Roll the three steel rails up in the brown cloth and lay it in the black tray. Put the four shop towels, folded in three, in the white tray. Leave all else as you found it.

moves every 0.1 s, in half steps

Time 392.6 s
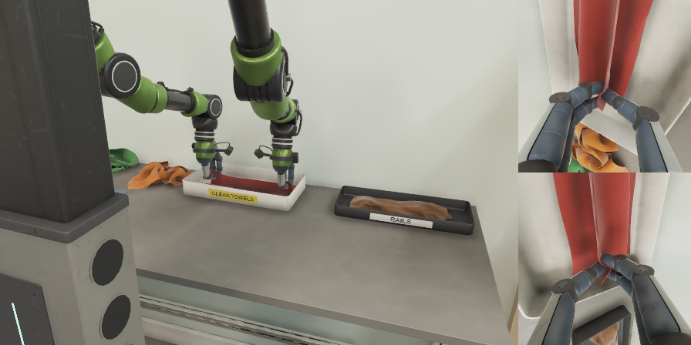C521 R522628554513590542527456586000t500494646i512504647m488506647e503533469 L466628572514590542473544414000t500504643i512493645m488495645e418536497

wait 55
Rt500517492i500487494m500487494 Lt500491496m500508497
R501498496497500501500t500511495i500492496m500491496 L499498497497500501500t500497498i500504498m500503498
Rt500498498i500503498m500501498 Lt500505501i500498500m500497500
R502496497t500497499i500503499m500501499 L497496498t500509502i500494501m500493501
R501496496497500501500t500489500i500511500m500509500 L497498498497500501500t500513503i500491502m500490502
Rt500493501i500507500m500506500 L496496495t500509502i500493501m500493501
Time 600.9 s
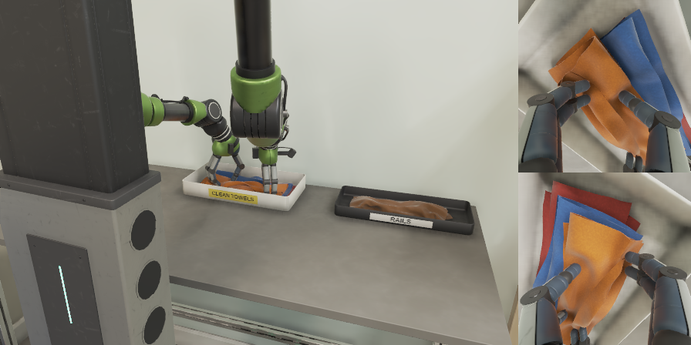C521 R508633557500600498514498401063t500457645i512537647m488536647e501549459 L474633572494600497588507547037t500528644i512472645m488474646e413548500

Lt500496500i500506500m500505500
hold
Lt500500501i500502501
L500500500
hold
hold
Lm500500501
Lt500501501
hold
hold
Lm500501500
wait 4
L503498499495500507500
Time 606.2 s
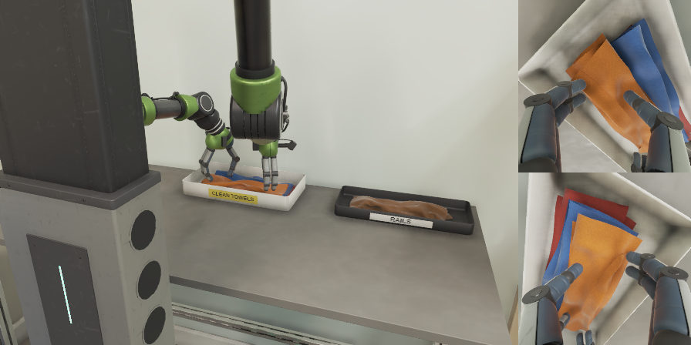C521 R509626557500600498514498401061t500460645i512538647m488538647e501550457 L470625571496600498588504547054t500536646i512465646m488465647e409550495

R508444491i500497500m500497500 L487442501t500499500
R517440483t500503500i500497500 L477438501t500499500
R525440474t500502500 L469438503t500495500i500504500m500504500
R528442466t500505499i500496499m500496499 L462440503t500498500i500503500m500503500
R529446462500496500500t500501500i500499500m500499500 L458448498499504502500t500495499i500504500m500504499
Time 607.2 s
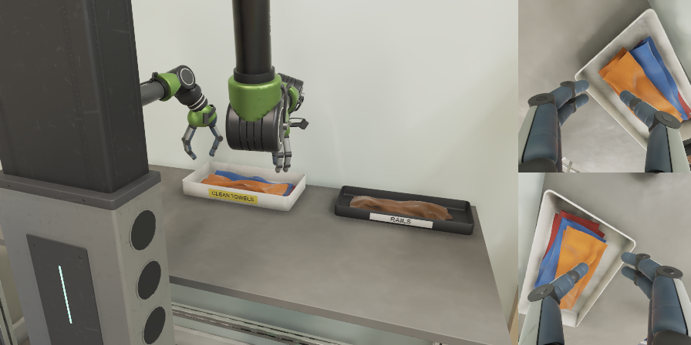C521 R516608544501600497525496403045t500468645i512531647m488531647e501552446 L457607568495600498592505540042t500530645i512471647m488470647e402552487

R505476437496478499500t500502500i500497500m500497500 L449478450498514503500t500496499i500503499m500503499
R503480436496480499500t500503500 L452482447499514502500t500501501i500501500m500501500
R502484438496480499500t500501500i500498500m500498500 L455488449499512502500t500496500i500504500m500504499
R501490442497484498500t500503500i500498500m500497500 L458492451499510502500t500491498i500507499m500508498
R500492461497488498500t500500501i500499500m500499500 L471496465t500500501i500500501m500500501
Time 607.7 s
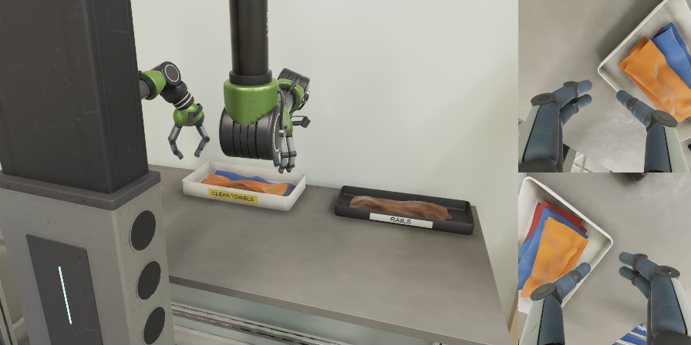C521 R517604533502600495537494407039t500472645i512528647m488527647e499552437 L448604559494600498595507532031t500524644i512475646m488476645e397552478

R500496476 Lt500503501i500498501m500497501
Rt500499500 Lm500496501
Li500498500
Lt500501500
hold
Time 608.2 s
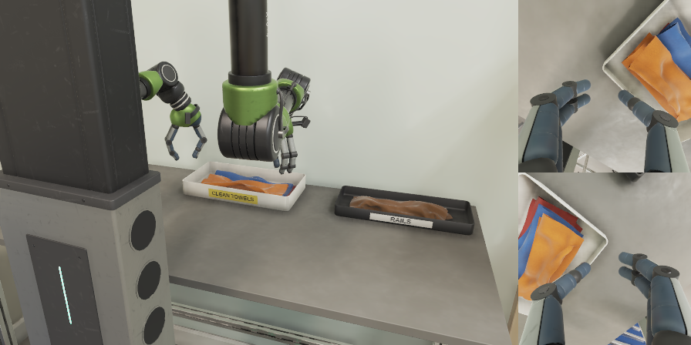C521 R517604531503600494539493408039t500471646i512528647m488527647e498552435 L447604557493600498595507531039t500528646i512472647m488472647e395552476

R499498497500498500500 L499498497500502500500t500501500i500499500m500499500
R503498492500492500500 L507498497501504503500t500501500
R506496487498484499500 L517498497501506503500t500502500i500499500m500498500
R510494482498476499500 L526498498499508504500i500499500
R512492479497470498500 L531498497499510504500t500502500i500498500m500498500
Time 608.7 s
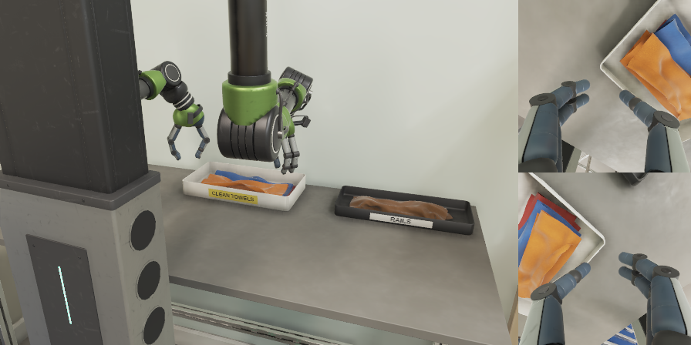C521 R518604529504600493546492412039t500471645i512528647m488527647e498552435 L449604557492600498596509528043t500530646i512471647m488470647e396552477

R514492476497466498500 L534498497498512506500
R513492475497464498500 L536498498500512507500t500502500i500497500m500498500
R514492473498462496500 L538498497500512507500i500498500
R514490473498462496500 L538498497500512507500t500503500i500497500m500498500
R517490473498460496500 L539500496498514506500t500502500i500498500m500498500
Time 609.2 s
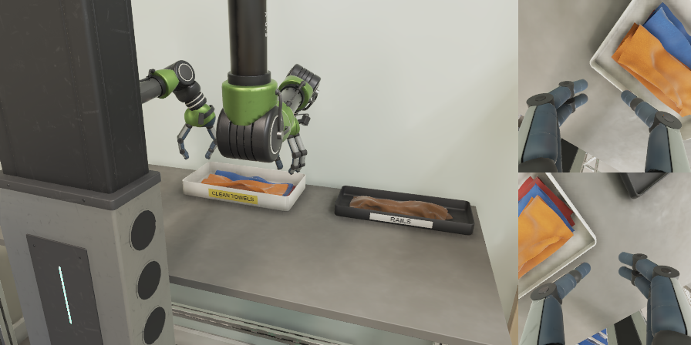C521 R521602525508599493564490424039t500471645i512528647m488527647e498552435 L455604557487599498597513521047t500533645i512468647m488468647e399552482

R517490473495458497500t500501500i500499500m500499500 L541498497500514507500t500503500i500497500m500497500
R517492473495456497500m500499500 L543500498500514507500i500498500
R517490473495456497500m500499500 L544498499500514507500t500503500i500497500m500497500
R515490471495454497500m500501500 L546500498499516509500i500498500
R515490471495454497500m500501500 L546498498499516509500t500503500i500497500m500497500
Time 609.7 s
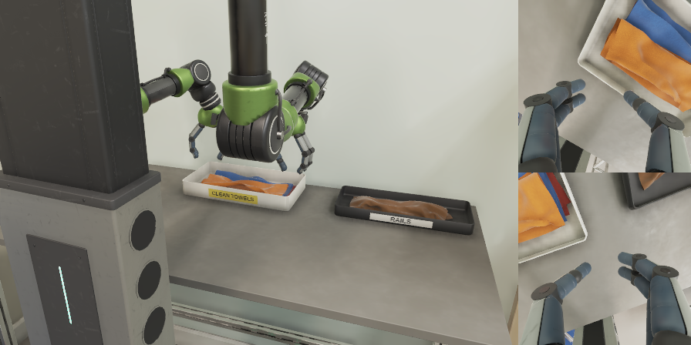C521 R525601520512599493584486448038t500472645i512527647m488527647e498552435 L465604557481598499598519510055t500537645i512465647m488465647e404551487

R515490471495452497500 L547498496499516509500t500502500i500498500
R517490473496452495500 L548498497498516506500t500503500i500497500m500497500
R517490473497452491500 L548498497499516509500t500502500
R515490471497452486500m500499500 L548500497499516509500t500503500i500497500m500497500
R515490471500452483500 L548502497500514510500t500502500
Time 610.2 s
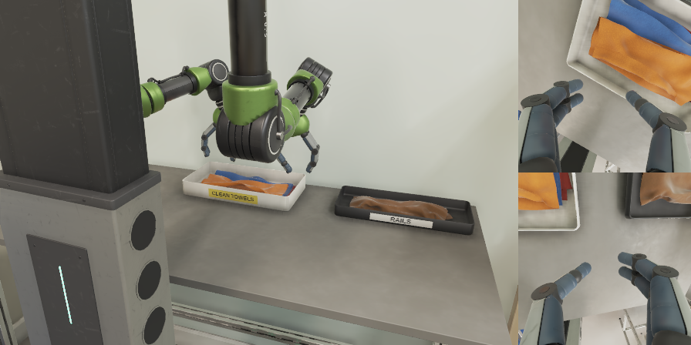C521 R528599515520598497595480478038t500472645i512527647m488527647e498552435 L474604557475597501597525500062t500540645i512461647m488461647e411550493

R515490471501452481500 L550504498500514510500t500503500i500497500m500497500
R515490471501452481500 L553506498502514508500t500502500
R515490471501452481500 L553510498502514508500t500503500i500497500m500497500
R514490473499452480500 L554512499502514508500t500502500
R513490475500452478500 L554514499502514511500t500503500i500497500m500497500
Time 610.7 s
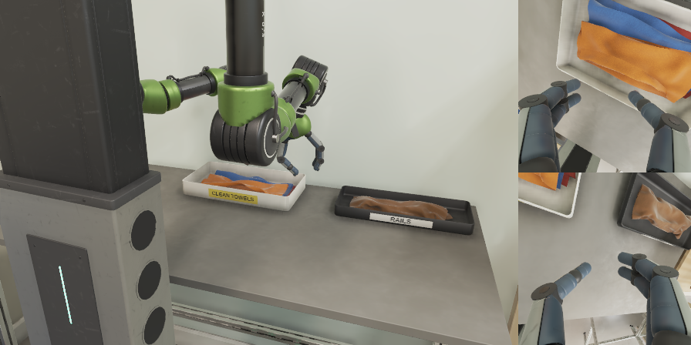C521 R532597510532595506594468508038t500472645i512527647m488527647e496552431 L484606557469595504595531491069t500544645i512458647m488458647e419547498

R512492476502452480500 L553518498502514511500t500502500
R512492476502454480500 L551520497502514511500t500502500i500497500m500497500
R510492478501454481500 L549522495502512508500t500502500
R508494479501454481500 L547524496502512508500t500503500i500497500m500497500
R505494482505454482500 L543524498502512508500t500502500
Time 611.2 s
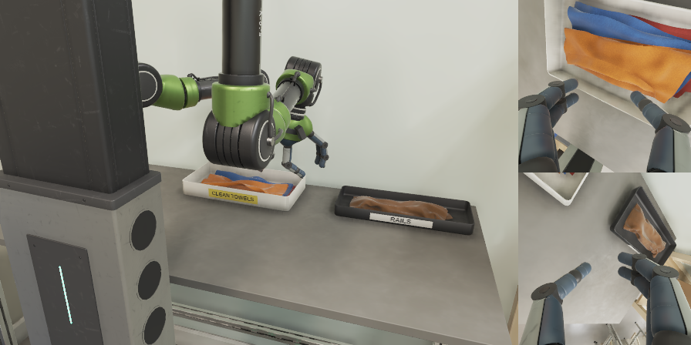C521 R534596506540590518582456536038t500472645i512527647m488527647e494552424 L494611557462592507591538483076t500547645i512454647m488454647e429542503

R504496483507456483500 L538524497502512508500t500502500i500497500m500497500
R503494485511456484500 L535524495502512508500t500502500i500498500m500498500
R503496485513458485500 L531524494502512508500
R503496485513460485500 L526524494501510506500
R504496488515460486500t500501500m500499500 L521524495
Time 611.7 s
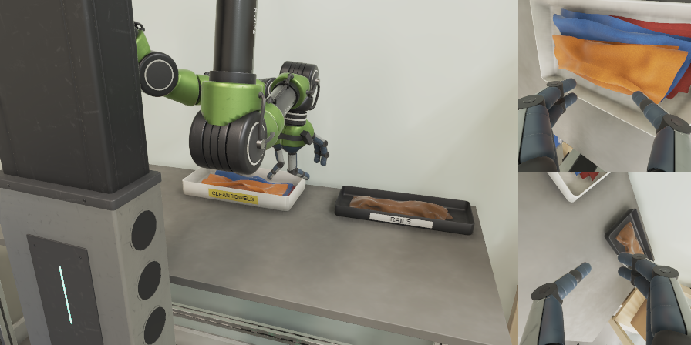C521 R535595504541584535566446552038t500472645i512527647m488527647e490550415 L500615556458590511587543477079t500549645i512452647m488452647e439537506

R504496488514462487500i500499500 L518526495
R501496488514462487500 L517526497
R501496491512464486500 L515528496
R501498491512466486500 L514526497
R500498493511468488500 L511526495
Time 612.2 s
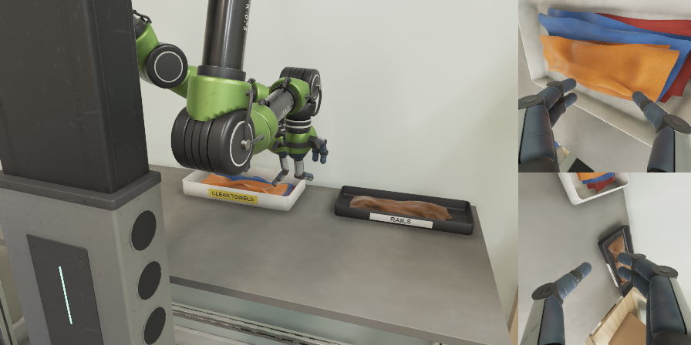C521 R536595503536577553545436562036t500473645i512526646m488526647e485547408 L504621556458590511587544476080t500549645i512452647m488452647e444532509

R500498493510470490500 L509526497
R500498493510472490500 L507526497
R499498494508474491500 L506522499
R498498496507482493500 L501516498
hold
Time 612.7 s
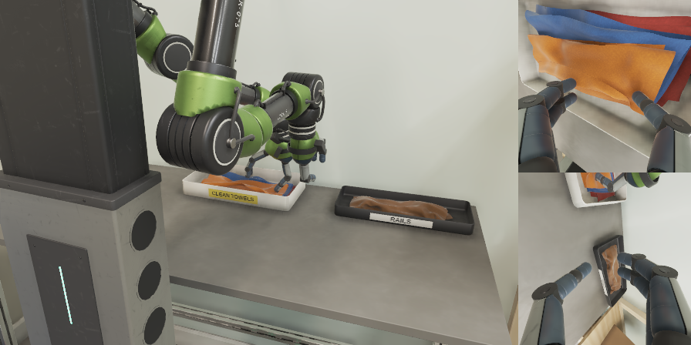C521 R537595502531571563531430564036t500473645i512526646m488526647e480545405 L505626556458590511587544476080t500549645i512452647m488452647e449528511

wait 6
R497500501 L496498499
hold
hold
hold
R496498499 L495500497502500501500
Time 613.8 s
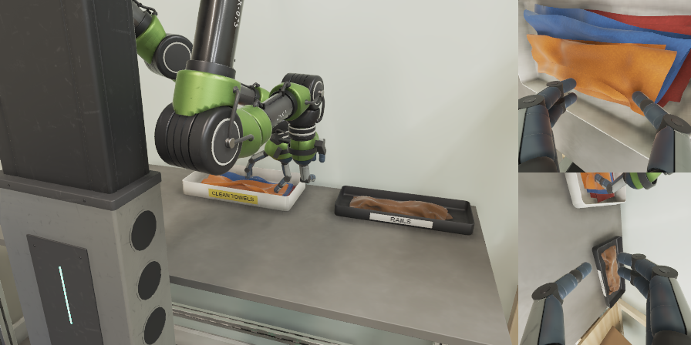C521 R536595503530571564530429564036t500473645i512526646m488526647e480545404 L505626556458590511587544476080t500549645i512452647m488452647e449528511

L492502497
L492504497
L490504498
L487502498
L485502497
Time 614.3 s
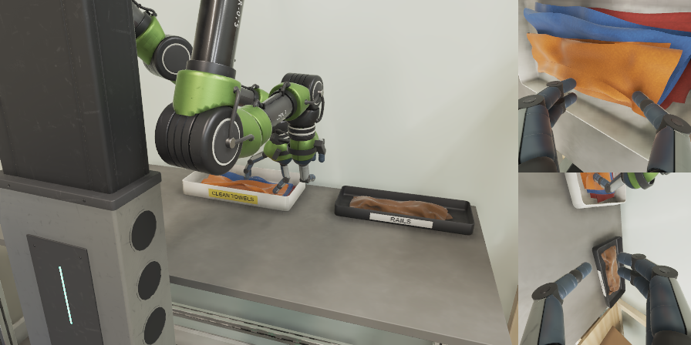C521 R536595503530571564530429564036t500473645i512526646m488526647e480545404 L504627555457590512587544476080t500549645i512452647m488452647e448529511

L484502499
L482500497
L479500495
L476500496
L476500496
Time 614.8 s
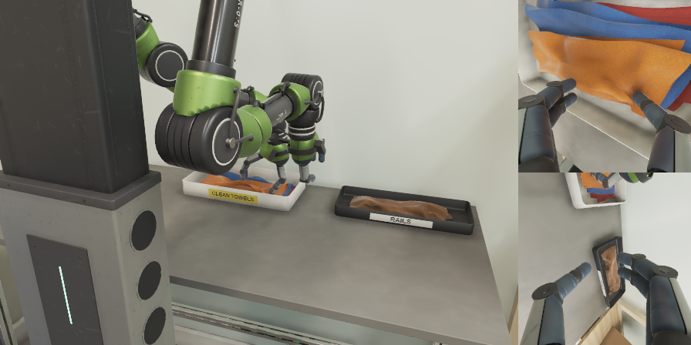C521 R536595503530571564530429564036t500473645i512526646m488526647e480545404 L501627555458590512587544477080t500549645i512452647m488452647e444532509

L473500496
L475500497
L472500498
L474500499
L473500501
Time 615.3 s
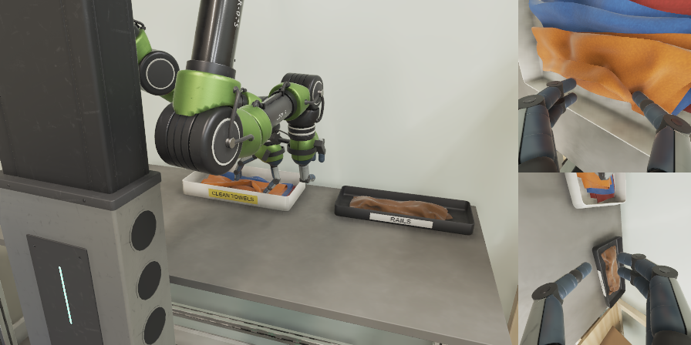C521 R536595503530571564530429564036t500473645i512526646m488526647e480545404 L496627555457590512587544476080t500549645i512452647m488452647e439536507

L474498502
L474498502
L476498500
L479498502
L480500501
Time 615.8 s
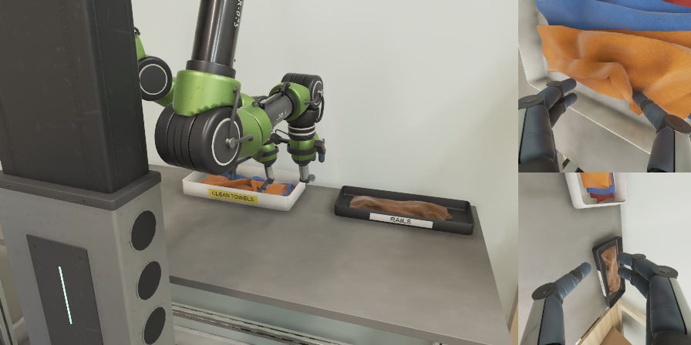C521 R536595503530571564530429564036t500473645i512526646m488526647e480545404 L492627555458590512587544477080t500549645i512452647m488452647e435539505

L482500502
hold
hold
hold
hold
L502498497
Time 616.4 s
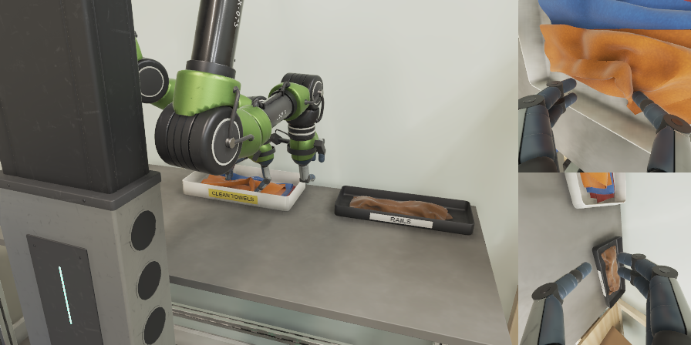C521 R536595503530571564530429564036t500473645i512526646m488526647e480545404 L490627556457590512587544476080t500549645i512452647m488452647e433540504

L508498496
L513498495
L516498494
L519498494
L521498495
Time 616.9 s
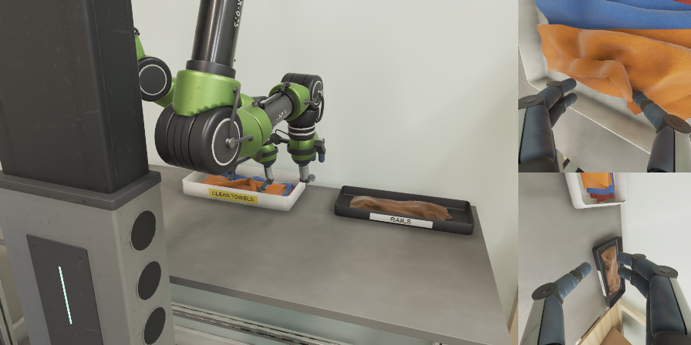C521 R536595503531571564530429564036t500473645i512526646m488526647e480545404 L492627555457590512586544476080t500549645i512452647m488452647e435539505

L522498496498500499500
L522500496
L524498497
L522498496
L524498497
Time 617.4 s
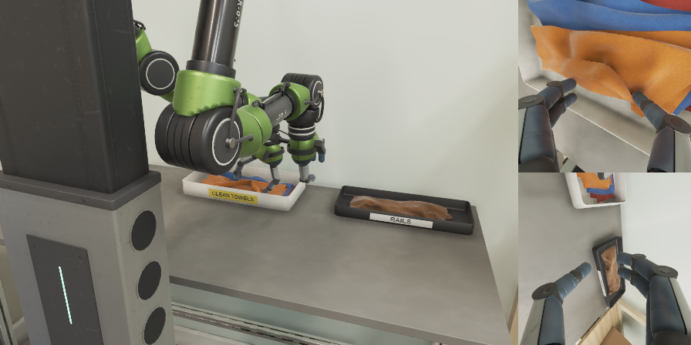C521 R536595503531571564530429564036t500473645i512526646m488526647e480545404 L497627554457590511587544476080t500549645i512452647m488452647e440536507

L524498497
L524498497
L523498499
L520498499
L517498500
